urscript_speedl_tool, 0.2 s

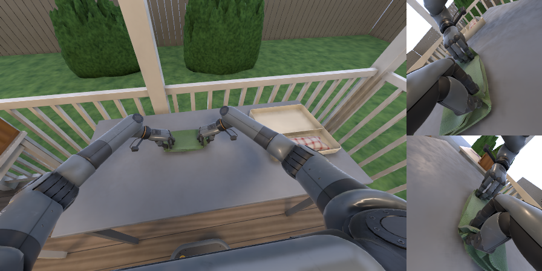R 0 650 494, -24 97 3, -97 -24 -9, 3, tips 15 31 124, 24 50 125, 6 50 125, -13 48 121. L -182 649 471, 21 97 10, -95 22 -20, 3, tips 16 -33 124, 24 -52 125, 6 -54 126, -13 -48 121. Base. Head -8 50. Camera 1476, 0 77 64, 100 0 0

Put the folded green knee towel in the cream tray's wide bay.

speedl(in_tool([0.002, 0.001, -0.001, 0.00, 0.00, 0.00]), a=5) # right
rq_move(255) # right
set_thumb([0.000, 0.000, 0.000]) # right
set_index([0.000, 0.000, 0.000]) # right
set_middle([0.000, 0.000, 0.000]) # right
set_ring([0.000, 0.000, 0.000]) # right
speedl(in_tool([0.001, 0.010, 0.001, 0.00, 0.00, 0.00]), a=5) # left
rq_move(255) # left
set_thumb([-0.020, 0.166, 0.070]) # left
set_index([0.015, -0.136, 0.040]) # left
set_middle([0.000, -0.085, 0.025]) # left
set_ring([-0.005, -0.031, -0.001]) # left
set_base([0.000, 0.000, 0.00])
set_head([0.00, 0.00])
